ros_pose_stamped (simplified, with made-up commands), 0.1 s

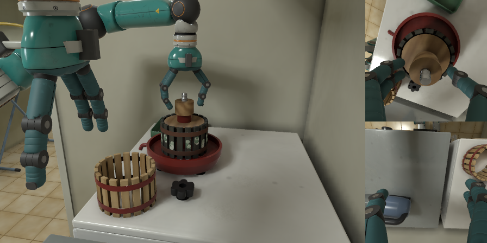R 435 -62 251, 0 0 -100, 0 100 0, 126, tips 0 -75 146, 12 74 147, -12 74 147. L 534 370 182, 0 0 -100, 95 32 0, 70, tips 0 44 145, 12 -43 146, -12 -43 147. Base. Camera 605 -362 394, -10 93 -34, 99 10 0
right_pose: {position: {x: 0.4349, y: -0.0621, z: 0.2511}, orientation: {x: -0.001, y: -1.000, z: -0.001, w: 0.000}}
right_gripper: {position: 0.1261}
right_thumb: {thumb_x: 0.0000, thumb_y: -0.0749, thumb_z: 0.1456}
right_index: {index_x: 0.0115, index_y: 0.0736, index_z: 0.1467}
right_middle: {middle_x: -0.0115, middle_y: 0.0736, middle_z: 0.1467}
left_pose: {position: {x: 0.5338, y: 0.3704, z: 0.1820}, orientation: {x: -0.582, y: -0.813, z: 0.002, w: 0.001}}
left_gripper: {position: 0.0704}
left_thumb: {thumb_x: 0.0000, thumb_y: 0.0441, thumb_z: 0.1451}
left_index: {index_x: 0.0115, index_y: -0.0433, index_z: 0.1464}
left_middle: {middle_x: -0.0115, middle_y: -0.0434, middle_z: 0.1465}
base: {forward: 0.0000, left: 0.0000, turn_left: 0.000}

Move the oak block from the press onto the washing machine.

left_pose: {position: {x: 0.5339, y: 0.3703, z: 0.1822}, orientation: {x: -0.582, y: -0.813, z: 0.002, w: 0.001}}
left_gripper: {position: 0.0511}
left_thumb: {thumb_x: 0.0000, thumb_y: 0.0321, thumb_z: 0.1451}
left_index: {index_x: 0.0115, index_y: -0.0313, index_z: 0.1464}
left_middle: {middle_x: -0.0115, middle_y: -0.0314, middle_z: 0.1465}
